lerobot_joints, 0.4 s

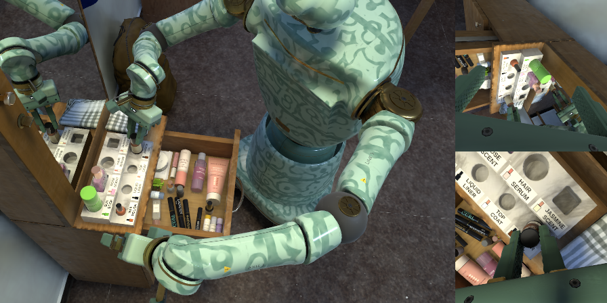R joints 61 39 -38 122 98 -133 -91, 554 -206 219, 33 7 -94, 21 -98 0, 21. L joints 117 22 -91 49 148 -83 -93, 740 96 358, 14 -60 -78, 59 -58 56, 110. Torso joints 130. Base. Camera 801 358 1133, -39 -35 -85, -75 65 8
{"right_j1.pos": 61.3, "right_j2.pos": 39.3, "right_j3.pos": -38.3, "right_j4.pos": 121.5, "right_j5.pos": 98.0, "right_j6.pos": -132.9, "right_j7.pos": -90.6, "right_grip.pos": 19, "left_j1.pos": 117.1, "left_j2.pos": 21.5, "left_j3.pos": -91.5, "left_j4.pos": 49.0, "left_j5.pos": 148.0, "left_j6.pos": -83.3, "left_j7.pos": -92.9, "left_grip.pos": 100, "t1.pos": 129.8, "forward.pos": 0.0, "left.pos": 0.0, "turn_left.pos": 0.0}

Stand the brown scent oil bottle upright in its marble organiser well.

{"right_j1.pos": 59.8, "right_j2.pos": 39.0, "right_j3.pos": -38.0, "right_j4.pos": 121.5, "right_j5.pos": 96.0, "right_j6.pos": -131.9, "right_j7.pos": -91.9, "right_grip.pos": 14, "left_j1.pos": 117.1, "left_j2.pos": 21.5, "left_j3.pos": -91.5, "left_j4.pos": 49.0, "left_j5.pos": 148.0, "left_j6.pos": -83.3, "left_j7.pos": -92.9, "left_grip.pos": 100, "t1.pos": 129.9, "forward.pos": 0.0, "left.pos": 0.1, "turn_left.pos": 0.0}
